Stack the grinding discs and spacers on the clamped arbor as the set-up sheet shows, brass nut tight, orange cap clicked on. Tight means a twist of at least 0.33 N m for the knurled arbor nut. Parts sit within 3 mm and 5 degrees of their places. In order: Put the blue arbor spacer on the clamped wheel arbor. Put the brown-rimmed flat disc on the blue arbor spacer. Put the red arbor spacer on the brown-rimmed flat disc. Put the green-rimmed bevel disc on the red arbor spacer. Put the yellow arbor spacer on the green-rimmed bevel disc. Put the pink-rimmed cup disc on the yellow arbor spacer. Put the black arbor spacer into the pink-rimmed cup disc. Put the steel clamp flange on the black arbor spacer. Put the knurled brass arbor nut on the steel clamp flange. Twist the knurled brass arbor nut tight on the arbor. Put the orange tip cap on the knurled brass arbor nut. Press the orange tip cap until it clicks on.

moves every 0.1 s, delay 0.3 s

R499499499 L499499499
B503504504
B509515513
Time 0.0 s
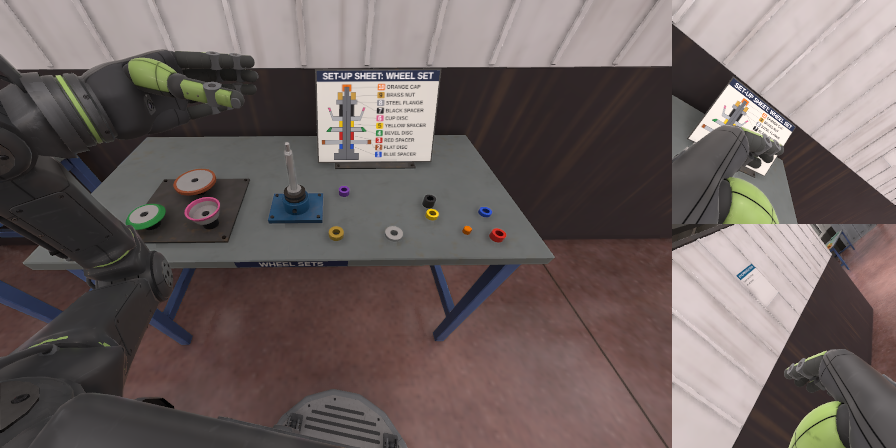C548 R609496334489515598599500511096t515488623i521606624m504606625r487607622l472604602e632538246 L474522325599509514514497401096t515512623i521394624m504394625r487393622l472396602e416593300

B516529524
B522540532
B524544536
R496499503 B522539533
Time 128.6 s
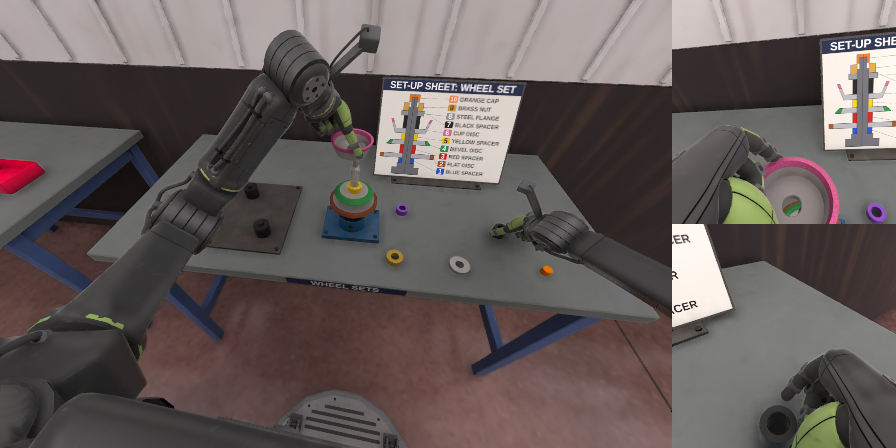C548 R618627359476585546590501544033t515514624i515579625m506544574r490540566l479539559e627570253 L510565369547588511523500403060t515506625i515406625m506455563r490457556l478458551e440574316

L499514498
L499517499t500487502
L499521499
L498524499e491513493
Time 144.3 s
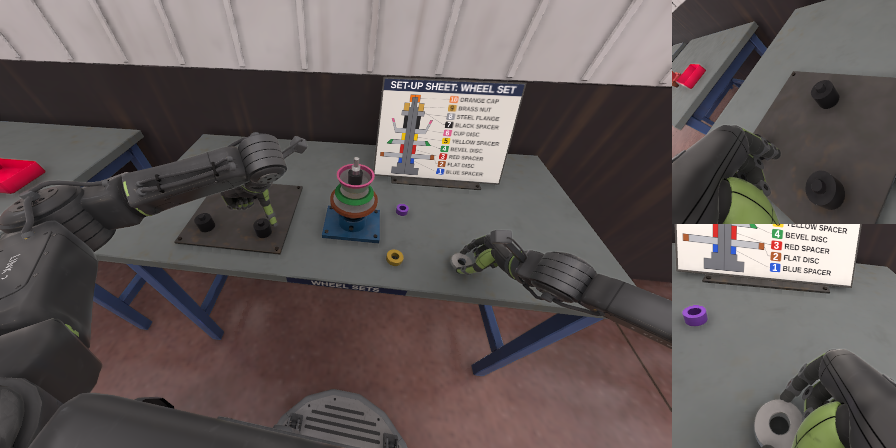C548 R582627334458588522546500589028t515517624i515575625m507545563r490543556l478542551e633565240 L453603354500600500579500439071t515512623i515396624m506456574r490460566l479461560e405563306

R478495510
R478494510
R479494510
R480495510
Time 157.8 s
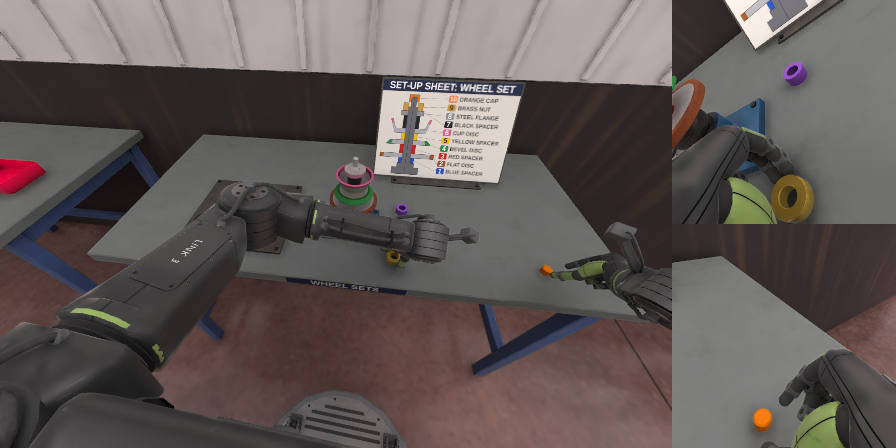C548 R633620322478587544590501544023t515520624i515572625m506544575r490540566l479539559e635554219 L539628339499600500516500401040t515481625i524426626m506426626r490460567l478461560e467568316

Lt502480495i499509498m500508497r500500497
Lt501480495i499512498m500511497r500500497l501500497
L499495500r500500497
L499490500r500500497l501500498
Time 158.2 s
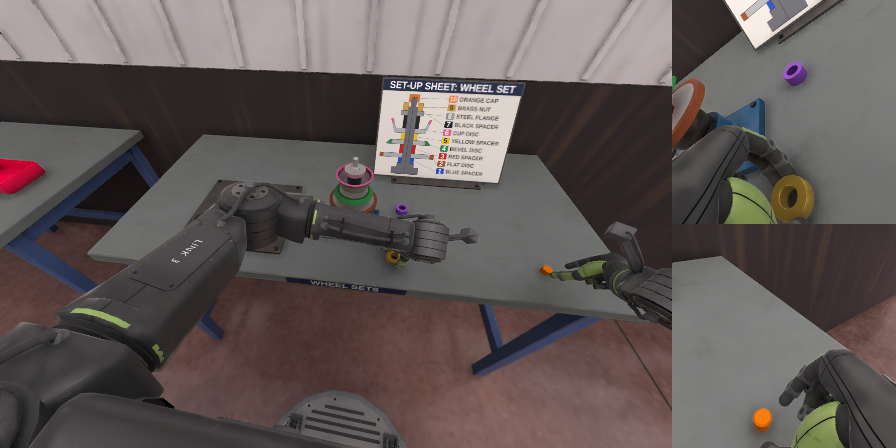C548 R633620322478587544590501544023t515520624i515572625m506544575r490540566l479539559e635554219 L539628339499600500516500401035t515478624i523427625m506428625r490460564l479461558e467568316

L499481500500499499500r500500497l500500498
L499470500500497499500
L497459502500494500500r500499497l500500498
L495450504500492500500e504474503
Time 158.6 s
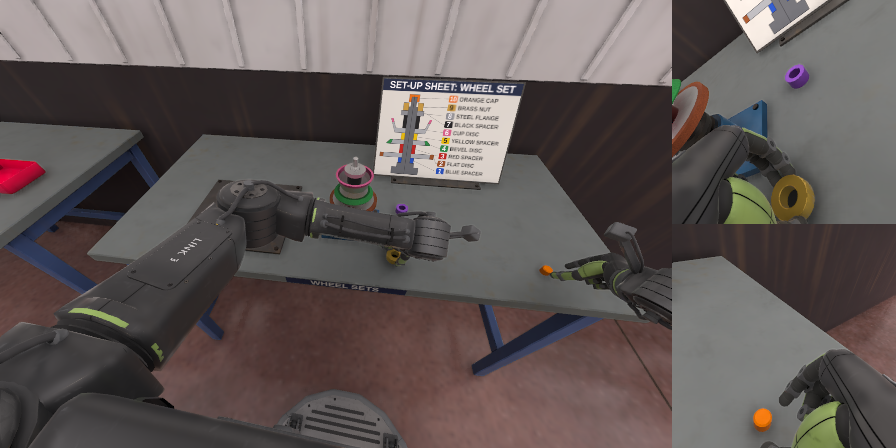C548 R633620322478587544590501544023t515520624i515572625m506544575r490540566l479539559e635554218 L539626339500600500516500401034t515478624i524428625m506429625r490460561l479461555e467568316

L491447508500491500500e503470503
L486448513500490500500t502480495r499499499l500499499e498460504
L482451518500489501500e497449501
L480452521500488501500e495449498
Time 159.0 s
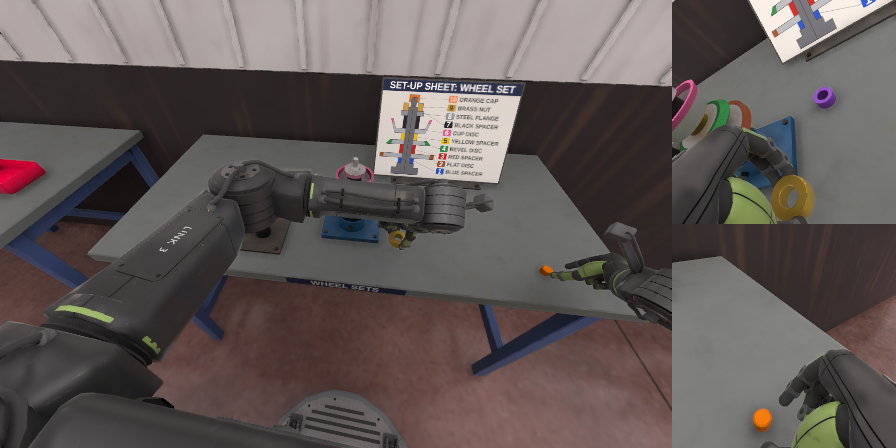C548 R633620322478587544590501544023t515520624i515572625m506544575r490540566l479539559e635554219 L537605341500600500527500404034t515478624i524428625m506429625r491459558l479461553e467557318

L479452522500488500500r500499499l500499499e494453495
L477454523500488500500e494461494
L475457525500488500500e494473495
L474459527501489500500e495475494
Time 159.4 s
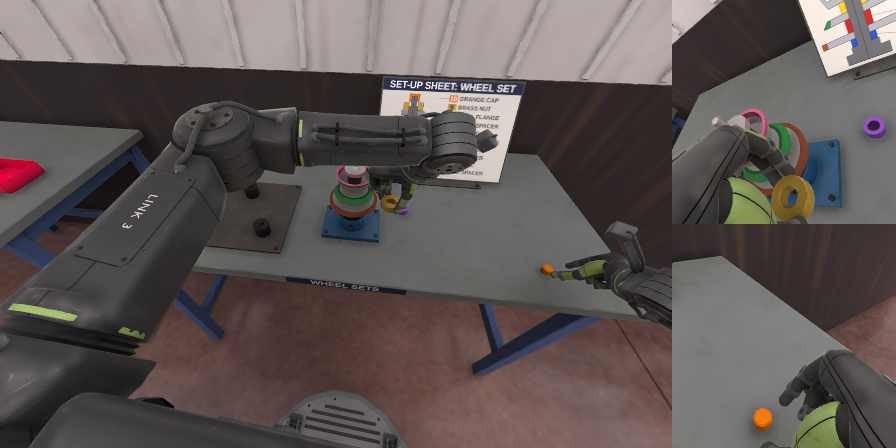C548 R633619322478587544590500544023t515520624i515572625m506544575r490540566l479539559e635554218 L531586349500600500541500409034t515478624i524428625m506429625r490459557l479460552e465540318

L474465527501491500500e496475493
L475472526500493500500
L479481521500495500500
L485491514
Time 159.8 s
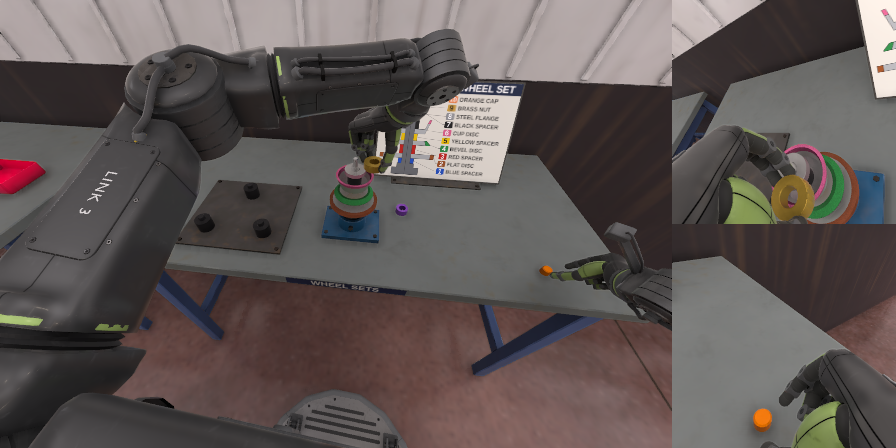C548 R633620322478587544590501544023t515520624i515572625m506544575r490540566l479539559e635554218 L520569360500600500556500417034t515478624i524428625m506429625r490458556l478459551e462526316

L491496508501499500500
hold
hold
hold
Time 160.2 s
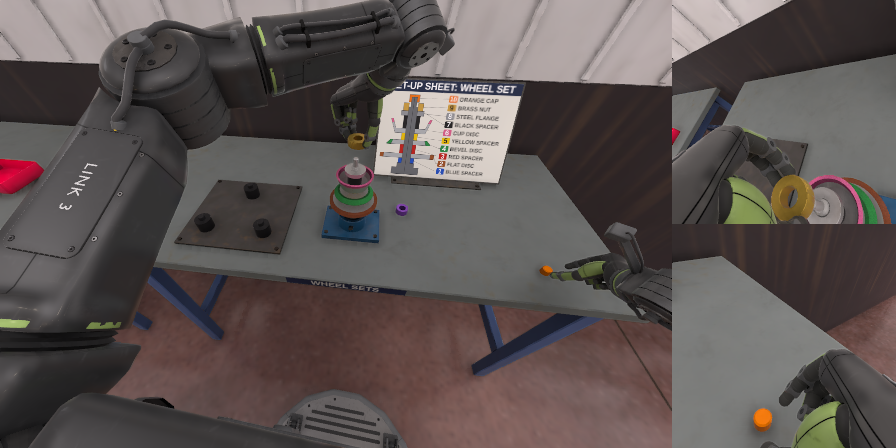C548 R633620322478587544590501544023t515520624i515572625m506544575r490540566l479539559e636554218 L513563369500600499561499421034t515478624i524428625m506429625r490458556l478459551e459522315

hold
L499505499
L499513498
L499519498
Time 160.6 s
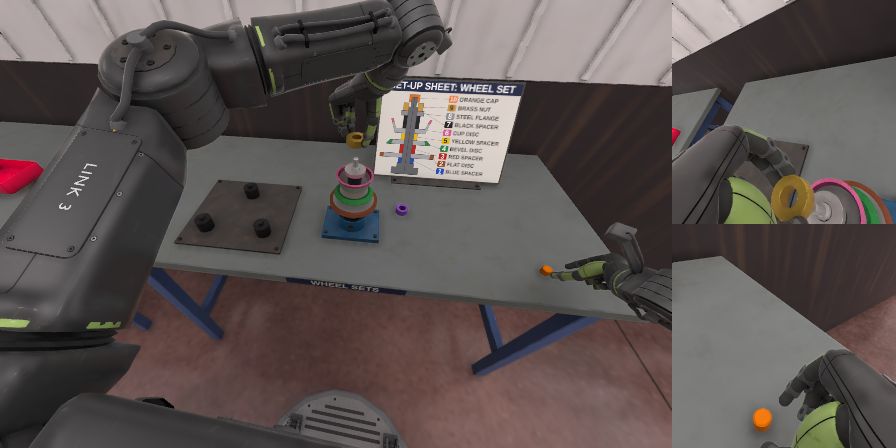C548 R633620322478587544590501544023t515520624i515572625m506544575r490540566l479539559e636554218 L513563369500600500561500421034t515478624i524428625m506429625r490458556l478459551e459522315

L499521499
L499520499
L499517498
L499512499
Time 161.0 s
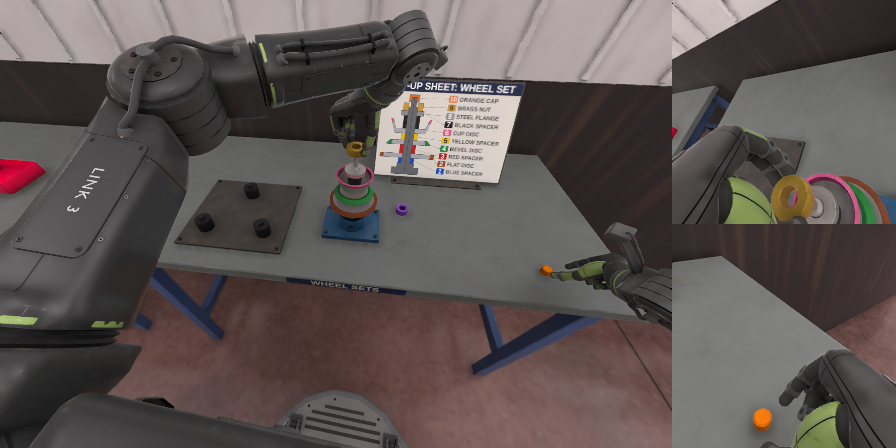C548 R633620322478587544590501544023t515520624i515572625m506544575r490540566l479539559e636554218 L513569369500600500561500421034t515478624i524428625m506429625r490458556l478459551e458525316

L499509499e502502500
L499504499
hold
hold
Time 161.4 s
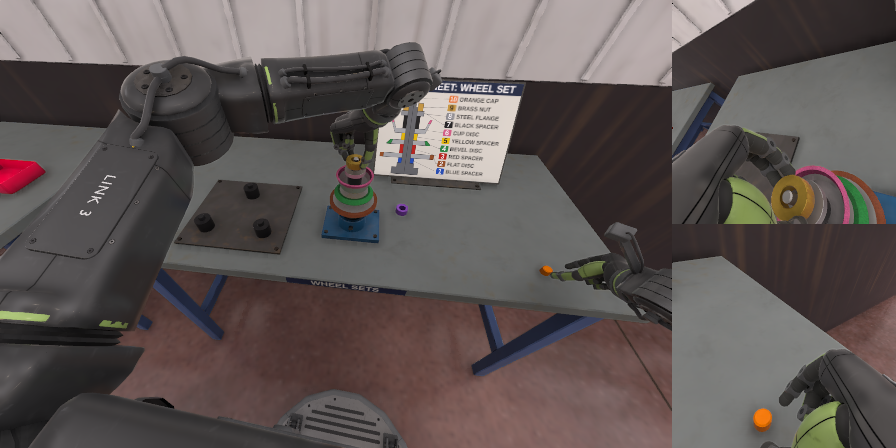C548 R633620322478587544590501544023t515520624i515572625m506544575r490540566l479539559e636554218 L513577369500600500561500421034t515478624i524429625m506430625r490458556l478459551e458529317

hold
L499500499500506500500
L500500499500515500500
L500500500499528500500
L500500500499539500500
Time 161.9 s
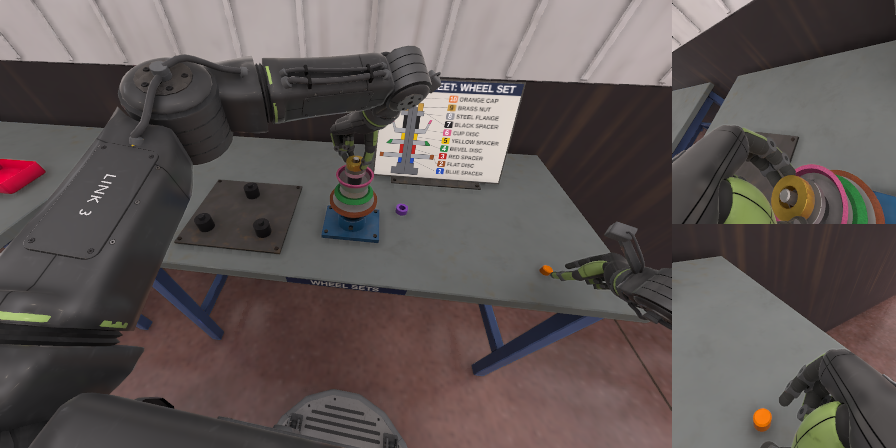C548 R633619322478587544590501544023t515520624i515572625m506544575r490540566l479539559e636554219 L513577369500600500561500421034t515478624i524429625m506429625r490458556l478459551e458528317

L500500499499546499500e458503500
R499499500 L500500499499549499500
L500501498500550500500
L500501498500550499500
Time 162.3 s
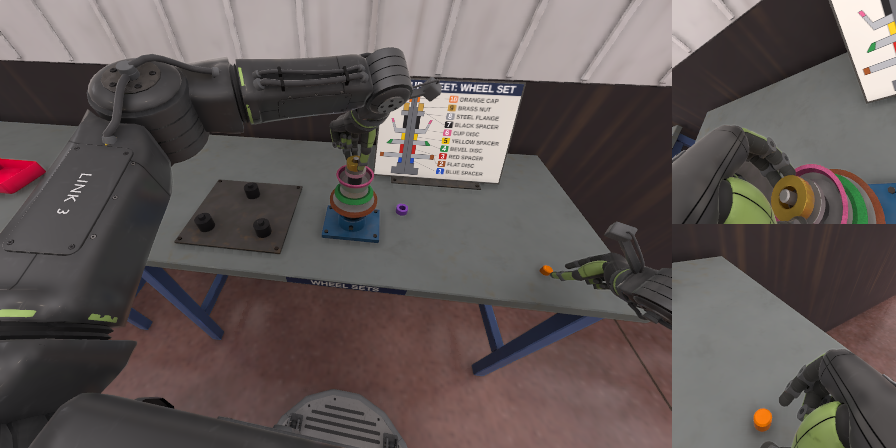C548 R633619322478587544590500544023t515520624i515572625m506544575r490540566l479539559e636554219 L513577369499600500528500404034t515478624i524429625m506430625r490458556l478459551e448529318

L500500498499548499500e479515499
L500500498499545499500
L501501498500543500500
L501501498500541500500t501481495i499510498m500508498r500499499l500499500
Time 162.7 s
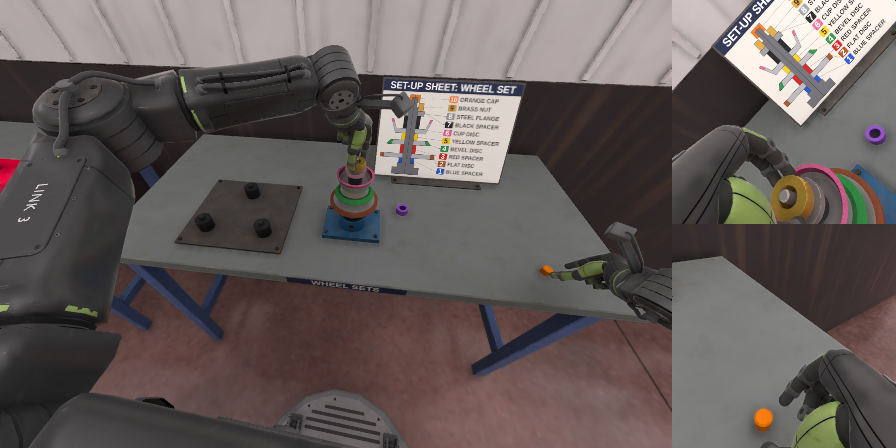C548 R633620322478587544590501544023t515520624i515572625m506544575r490540566l479539559e636554219 L513577369499600500455500410034t515478624i523429625m506429625r490458556l478459551e432534317

L501501498499533500500t501491498i500504499m500503499
L500501497499523499500t501500500i500499500m500499500r500501500l500501500
L500501497499513500500t500502500i500496500m500497500r500501501l500501500
Lt500503500i500495500m500495500
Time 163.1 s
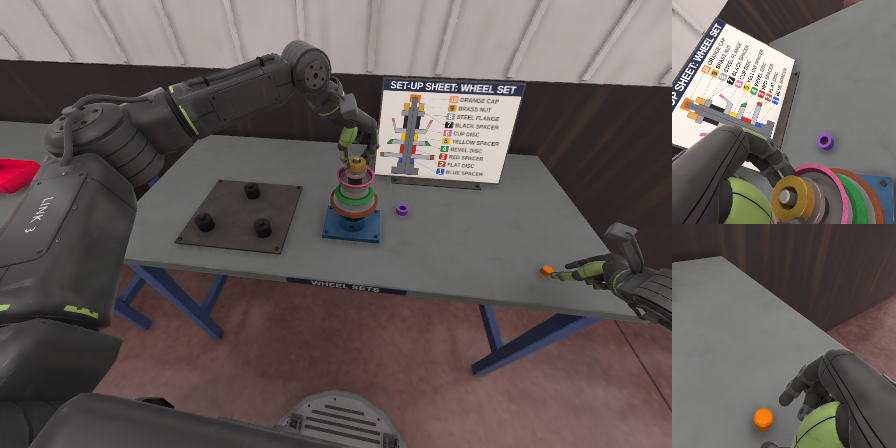C548 R633620322478587544590500544023t515520624i515572625m506544575r490540566l479539559e636554218 L513577369500600501411500455034t515479624i523429625m506430625r490458556l478459551e430541318

L499499498500501500500t500504500i500494500m500493500r500500503l501501502
Lt501504500r500501504l501501505
Lt501502500r500501507l501501505
L498499500
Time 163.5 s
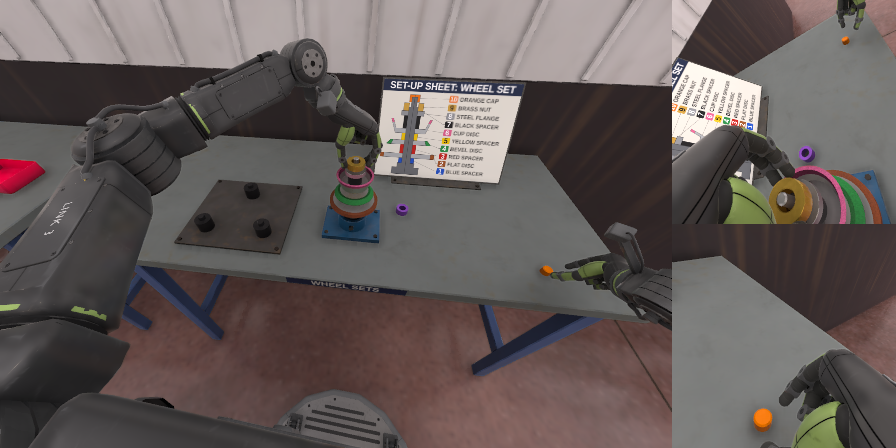C548 R633620322478587544590501544023t515520624i515572625m506544575r490540566l479539559e636554218 L514578369500600500403500476041t514483624i524426625m506427625r490458557l478459551e433544319

L499499500t500499500r500500504l500500502
L501498500l500500502
L503498501r500500502
L504498502l500500502
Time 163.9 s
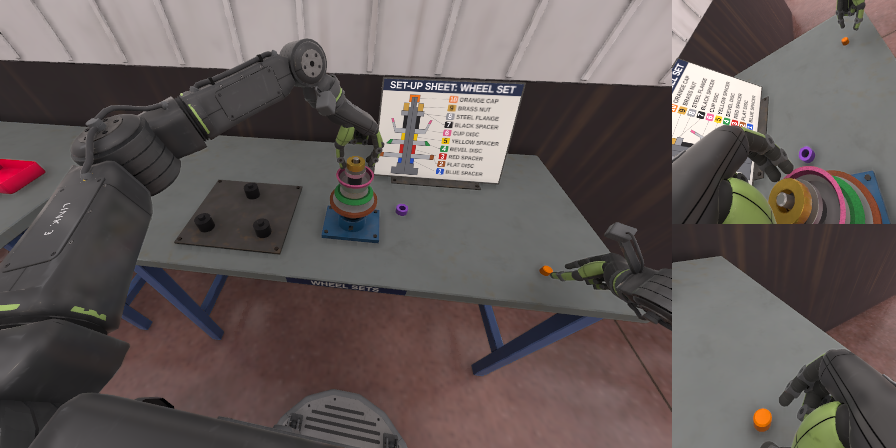C548 R633620322478587544590501544023t515520624i515572625m506544575r490540566l479539559e636554218 L514578369500600500403500476049t515485624i524422625m506421625r490460564l479460556e433544319

L504499504
L504499509
L505499512t499495500
L510499512
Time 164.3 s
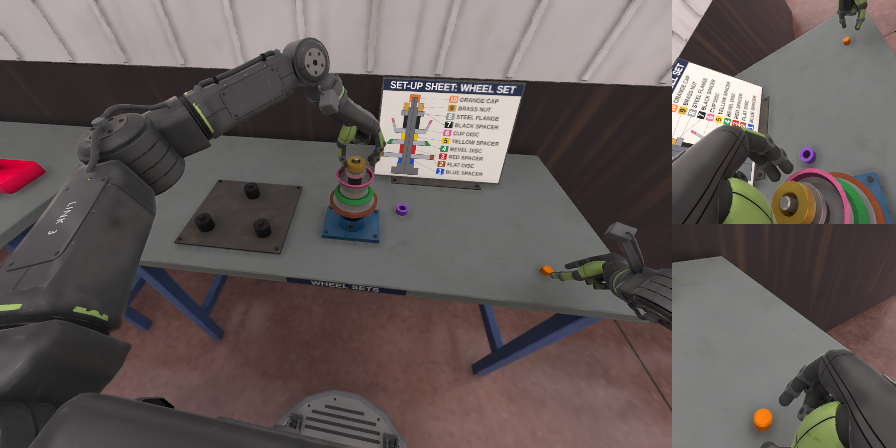C548 R633620322478587544590500544023t515520624i515572625m506544575r490540566l479539559e636554218 L515577370500600500403500476050t516487624i524422625m506421625r490460566l478461558e435544319

L514499509t498490499
L518499503t500488499
L519499496t503488499
L517498488t507489500e507495500
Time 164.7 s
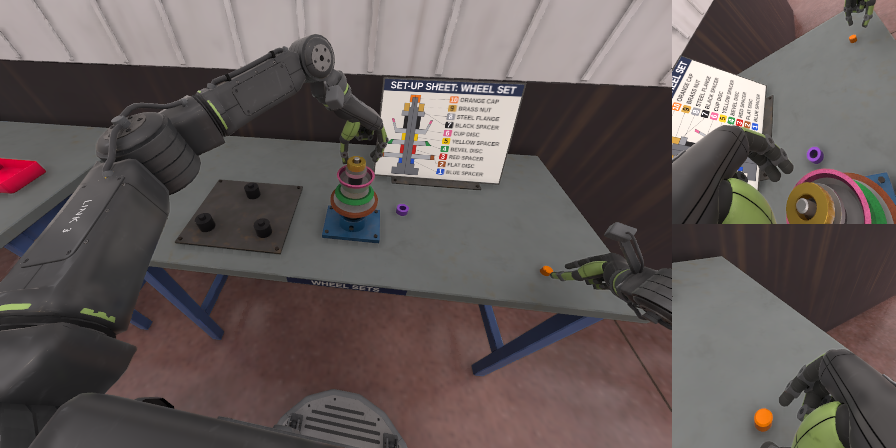C548 R633620322478587544590500544023t515520624i515572625m506544575r490540566l479539559e636554219 L517577374500600500403500476055t514492625i524422625m506421625r490460566l478460559e441544320

L512498482t509493500e499496500
L503499479500499500500t510498501
L494500480t508503501
L487500485t504505501
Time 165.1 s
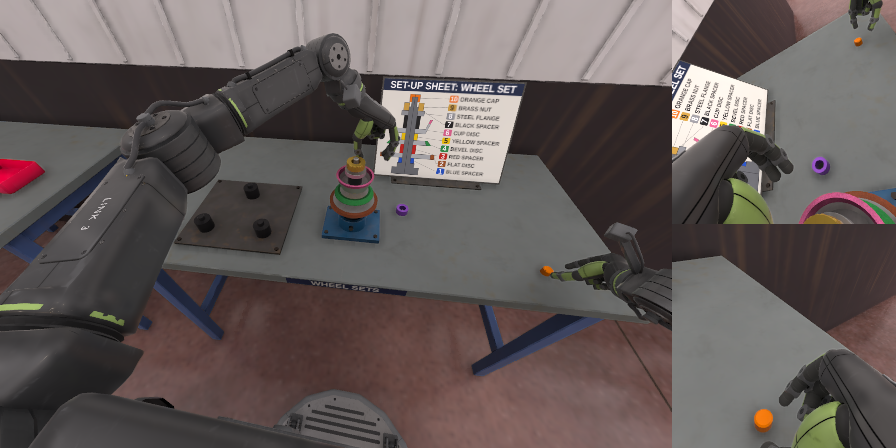C548 R633620322478587544590501544023t515520624i515572625m506544575r490540566l479539559e636554218 L525578373500600500403500477041t510478623i524422625m506421625r490460566l478460559e446542320

L484500491t501506501
L482500497t499508501
L482499502t496509501
L483500509t494509500
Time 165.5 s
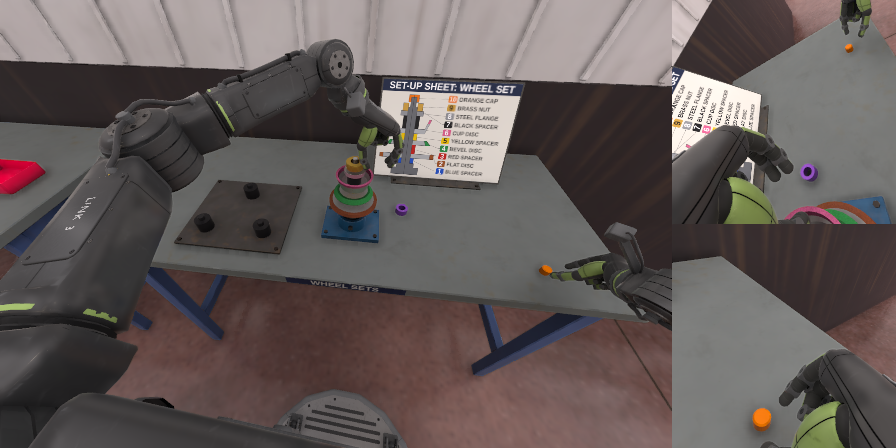C548 R633620322478587544590500544023t515520624i515572625m506544575r490540566l479539559e636554219 L523577366500600500403500476040t520477624i524422625m506421625r490460566l478460559e438543320

L487500514t492508500
L494499517t491504500
L502499517t491500500
L509499514t495497500
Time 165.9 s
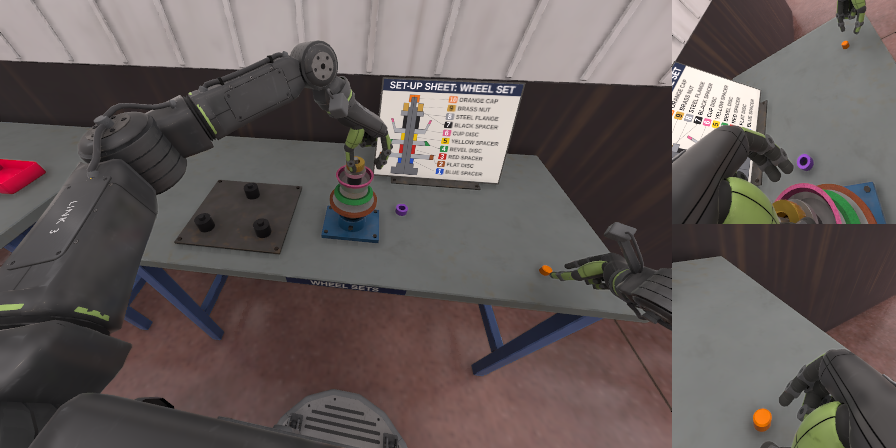C548 R633620322478587544590501544023t515520624i515572625m506544575r490540566l479539559e636554219 L517578367500600500403500476048t522484625i524422625m506421625r490460566l478460559e435543320

L514499509t497494500
L517498502t500493500
L517498496t503492500
L516498489t506491500e508496500
